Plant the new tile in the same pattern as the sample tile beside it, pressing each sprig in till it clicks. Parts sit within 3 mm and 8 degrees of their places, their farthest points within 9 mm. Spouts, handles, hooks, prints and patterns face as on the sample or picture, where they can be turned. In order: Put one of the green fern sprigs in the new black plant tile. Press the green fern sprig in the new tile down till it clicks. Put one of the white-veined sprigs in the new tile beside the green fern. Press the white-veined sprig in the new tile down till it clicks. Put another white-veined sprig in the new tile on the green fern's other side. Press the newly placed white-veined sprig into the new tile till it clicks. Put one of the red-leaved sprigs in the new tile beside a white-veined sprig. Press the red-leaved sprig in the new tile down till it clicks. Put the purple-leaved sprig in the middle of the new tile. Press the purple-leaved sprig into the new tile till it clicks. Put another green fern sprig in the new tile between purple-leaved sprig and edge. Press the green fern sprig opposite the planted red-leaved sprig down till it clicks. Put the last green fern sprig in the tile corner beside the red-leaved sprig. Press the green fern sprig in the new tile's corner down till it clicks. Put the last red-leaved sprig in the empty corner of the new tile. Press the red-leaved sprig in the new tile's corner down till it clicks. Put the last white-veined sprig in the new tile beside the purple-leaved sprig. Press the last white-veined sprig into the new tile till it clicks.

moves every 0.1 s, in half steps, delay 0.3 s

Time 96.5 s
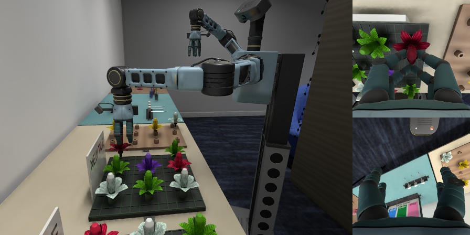C517 R529497574500600500472500404112t519434631i519566631m481566631r481434631e588472614 L458571413500600500486500599013t518515631i519486631m481494628r481507628e532513393

L504504500
L503512496
L505520495
L504524498
L504524500
L502520502t500494498i500510496m500503499r500497499
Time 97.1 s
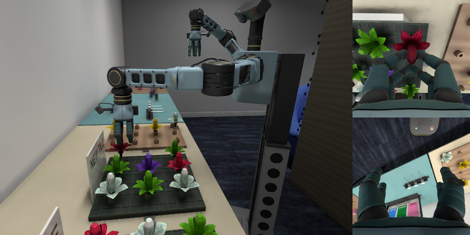C517 R530497574500600500472500404112t519434631i519566631m481566631r481434631e588472614 L458571413500600500486500599013t518515631i519486631m481494628r481507628e532513393

L502512502t500498500i500503499m500501500r500499500
L502506502t500501500i500499500m500499500r500501500
Lt500503500i500497500m500497500r500503500
Lt500505500i500495500m500495500r500505500
Lt500508500i500492500m500489502r500511502
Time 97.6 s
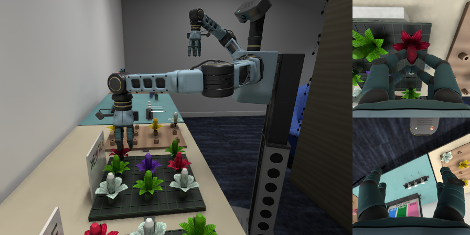C517 R529497574500600500472500404112t519434631i519566631m481566631r481434631e588472614 L458576413500600500486500599014t518516631i519485631m481493628r481507628e532514393

Lt500504500i500494500m500488502r500511502
Li500497500m500490502r500509502
Lr500506501
hold
L502494502m500498501
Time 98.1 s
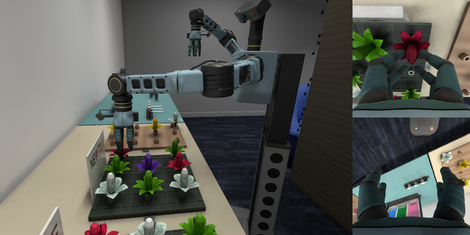C517 R529497574500600500472500404112t519434631i519566631m481566631r481434631e588472614 L458576413500600500486500599029t518523631i519478631m481484630r481516630e532514393

L502488502
L502478504m500499500
L502464504
Re500500500 L503450508e496484502
L500450516
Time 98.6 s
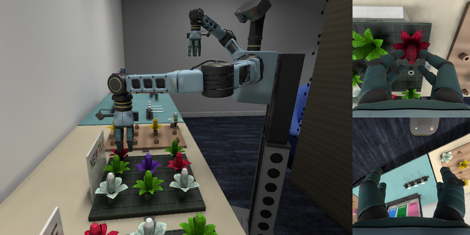C517 R530497574500600500472500404112t519434631i519566631m481566631r481434631e588472614 L458576413500600500486500599029t518523631i519477631m481478631r481522631e532514393

L499458524
L498478531
L497494529
L500508520
L501516510
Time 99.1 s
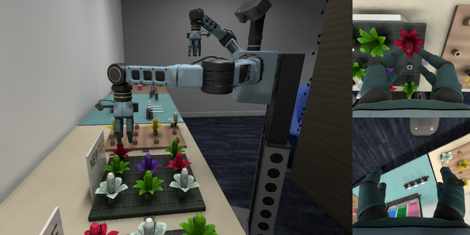C517 R530497574500600500472500404112t519434631i519566631m481566631r481434631e588472614 L458568415500600500486500599029t518523631i519477631m481478631r481522631e532512393

L502522504
L502522502
L502524502
L502528502
L502530502
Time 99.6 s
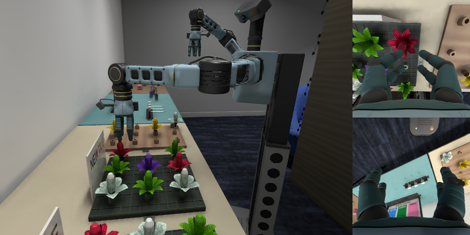C517 R529497574500600500472500404112t519434631i519566631m481566631r481434631e588472614 L457569419500600500486500599029t518523631i519478631m481478631r481522631e530512394

L502532500
hold
Li500501503
Li500501504
hold
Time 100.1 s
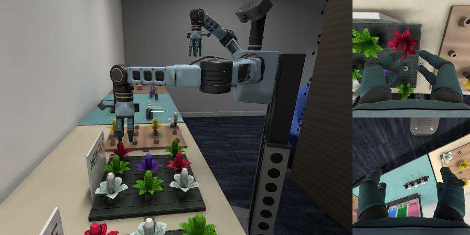C517 R530497575500600500472500404112t519434631i519566631m481566631r481434631e588472614 L457570419498600498485502599030t518523631i519477629m481478631r481522631e530513394

Li500501505
hold
L502518500i500501505
L502498500
L507472511i500501504
L518446530i500501503
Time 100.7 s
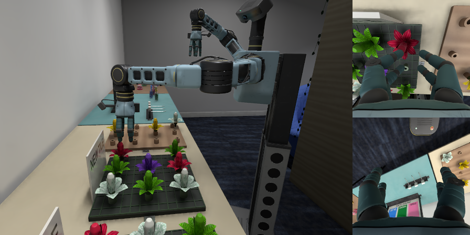C517 R531497575500600500472500404112t519434631i519566631m481566631r481434631e588472614 L457570419497600497485503599029t518523631i519477630m481478631r481522631e530513394

L533432558i500501501
L551442587i500500498
L561466609i500500497
L565484619
L563496623
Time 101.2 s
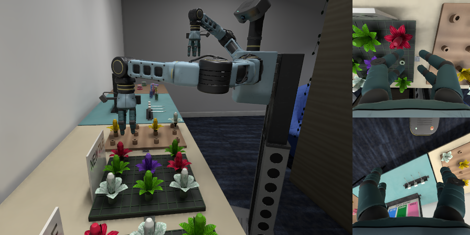C517 R529497574500600500472501404112t519434631i519566631m481566631r481434631e588472614 L460562424499600499486500599029t518523631i519478634m481478631r481522631e530511394

Re500500500 L563500623e474494521
L565500623
L567498623
L567498623
L567500623
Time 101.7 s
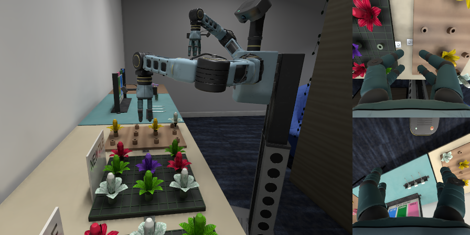C517 R529497574500600500472500404112t519434631i519566631m481566631r481434631e588472614 L472559449499600499486501599029t518523631i519478631m481478631r481522631e528511396

L565502623
L565502623
L565500621
L567498621e452494584
L565498621
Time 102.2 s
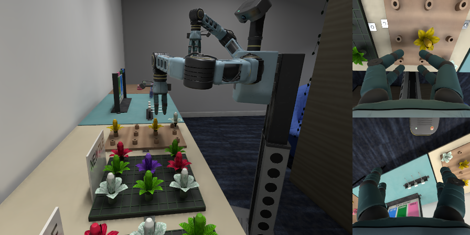C517 R530497575500600500472500404112t519434631i519566631m481566631r481434631e588471614 L486559474500600499486501599029t518523631i519478631m481478631r481522631e520510404

L565500621
L565504619
L562512613
L551522593
L536532564
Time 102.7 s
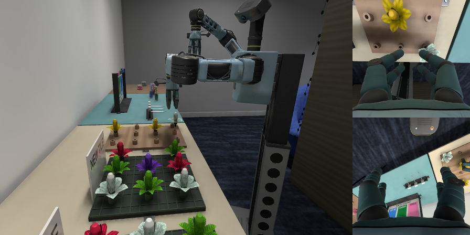C517 R530497575500600500472500404112t519434631i519566631m481566631r481434631e588472614 L499559499500600499486501599029t518523631i519478631m481478631r481522631e510510422

L520530536
L510520513
hold
hold
hold
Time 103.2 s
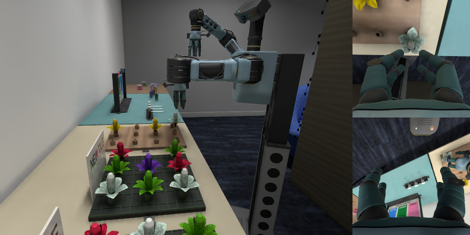C517 R530497575500600500472500404112t519434631i519566631m481566631r481434631e588472614 L507564515500600499486501599029t518523631i519478631m481478631r481522631e505512438

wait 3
L502500498
L502500496
hold
L502500496
hold
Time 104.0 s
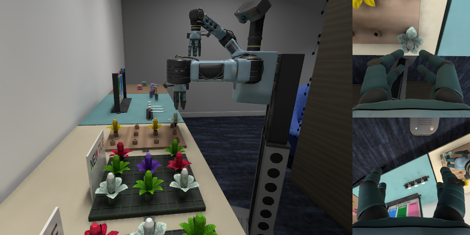C517 R530497575500600500472500404112t519434631i519566631m481566631r481434631e588472614 L507565515500600500486500599029t518523631i519478631m481478631r481522631e505512439

hold
hold
L502524498
L502548498i500501500
L502566498t500496499i500506498m500505499r500495499
L502566498t500495500i500505500m500504500r500496501
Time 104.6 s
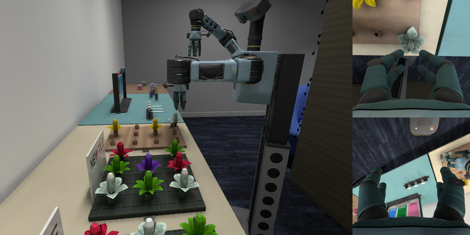C517 R530497575500600500472500404112t519434631i519566631m481566631r481434631e588472614 L507565515500600500486500599029t518523631i519478631m481478631r481522631e505512438

L502550498i500502500r500497500
L502530500500500502500t500497499i500506499m500505499r500495499
Lt500496500i500504500m500504500r500496500
Lt500496500i500504500m500504500
Lt500502501i500498501m500503501r500497501
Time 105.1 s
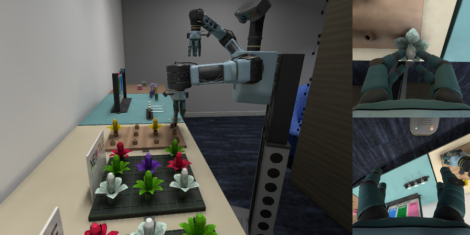C517 R530497575500600500472500404112t519434631i519566631m481566631r481434631e588472614 L507577514501600500486500599020t518518631i519482631m481481631r481518631e505517438

L502500498m500504500r500496500
Lt500498499i500503499m500501499r500499499
Lt500493498i500509497m500505498r500495498
Lt500490497i500513495m500509496r500491496
Li500514495m500510496r500490496
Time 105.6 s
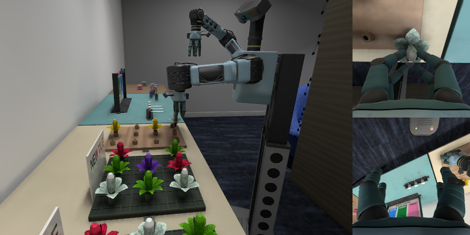C517 R530497575500600500472500404112t519434631i519566631m481566631r481434631e588472614 L507578515500600500486500599019t518518631i519483631m481487631r481513631e505518438

L502492498t500492497
L502472498
L502446498
L502412498
L501390490
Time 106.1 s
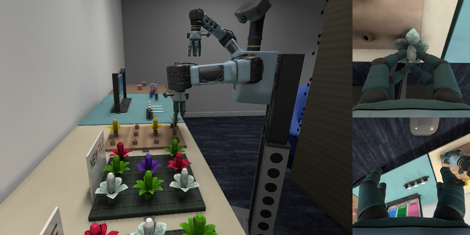C517 R530497575500600500472500404112t519434631i519566631m481566631r481434631e588472614 L507578515500600500486500599013t518515630i519486631m481494628r481506628e505518438

L494384464
L486396435
L478424404e522468417
L472454381e534480397
L470478369
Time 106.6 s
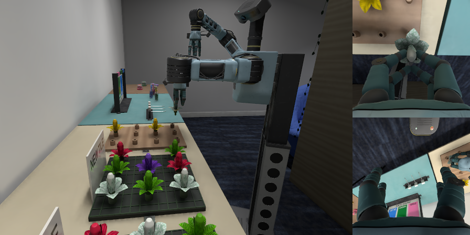C517 R530497575500600500472500404112t519434631i519566631m481566631r481434631e588472614 L506559512499600500486500599012t518514630i519486631m481494628r481506628e505511437

L469492363
L469498363
L467500363
L467500363
L469500363498500498500
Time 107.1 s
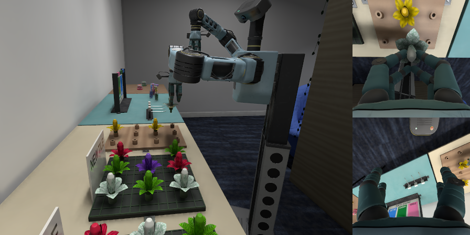C517 R530497575500600500472500404112t519434631i519566631m481566631r481434631e588472614 L500551488499600501486499599011t518514630i519487631m481494628r481506628e513507416

L469500361
L469500361
L469502363
L469502363
L467502363
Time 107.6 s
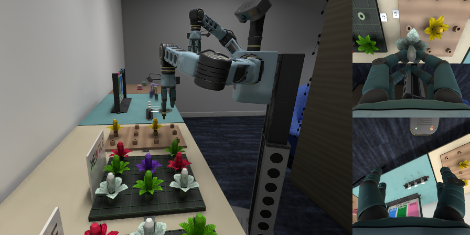C517 R530497574500600500472500404112t519434631i519566631m481566631r481434631e588472614 L493551460500600501486499599011t518514630i519487631m481494628r481506628e529509396

L468508365
L470524371
L474546382
L481574410
L489594439
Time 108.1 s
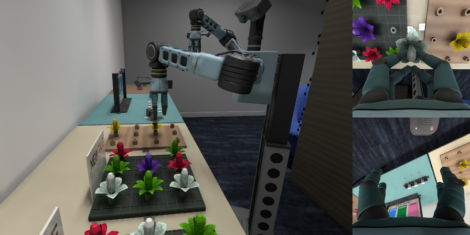C517 R530497574500600500472500404112t519434631i519566631m481566631r481434631e588472614 L486551432500600501486499599011t518514630i519487631m481494628r481506628e544510386

L496590468
L500572486
L503542496
hold
hold
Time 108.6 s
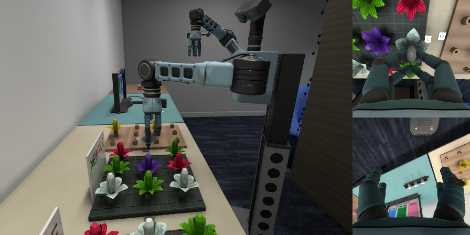C517 R529497574500600500472500404112t519434631i519566631m481566631r481434631e588472614 L482567417500600500486500599011t518514630i519487631m481494628r481506628e550510383

L502500502
hold
hold
L502502500
L500508500
L500518500
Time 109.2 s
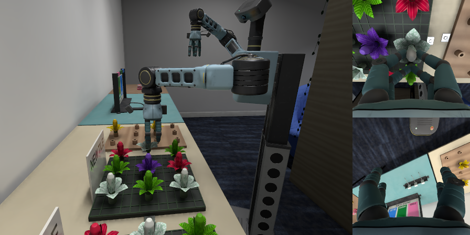C517 R530497574500600500472500404112t519434631i519566631m481566631r481434631e588472614 L482571417500600500486500599013t518515630i519486631m481494628r481506628e551511383

L500524500
L502526500
L502522500
L504516502t500496499i500506498m500502499r500498499
L502510502t500501500i500499500m500499500r500501500
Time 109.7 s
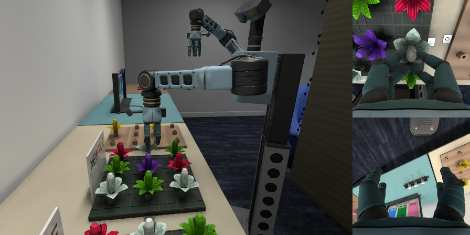C517 R530497574500600500472500404112t519434631i519566631m481566631r481434631e588472614 L482574417500600500486500599013t518515630i519486631m481494628r481506628e550511383

Lt500502500i500498500m500497500r500503500
L502498500t500504500i500496500m500496500r500504500
L502492500t500507500i500493500m500490501r500510501
L504484502m500489502r500511502
L504470503t500503500m500490502r500510502
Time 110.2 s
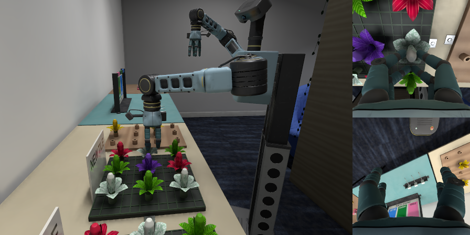C517 R530497574500600500472500404112t519434631i519566631m481566631r481434631e588472614 L482577417500600500486500599017t518517631i519484631m481492628r481508628e550511383

L505452505m500493502r500507502
L501446512
L501452522
L497470529
L498488531r500501500
